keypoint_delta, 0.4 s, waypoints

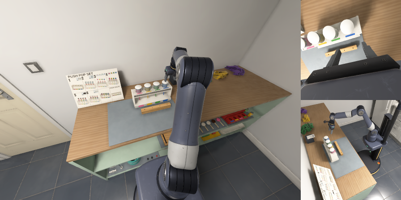R 153 461 676, -8 96 26, 95 0 30, 68. Base. Head -17 46. Camera 744, 0 72 70, 100 0 0

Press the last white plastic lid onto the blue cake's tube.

R504498490500500500500500500 B500500500
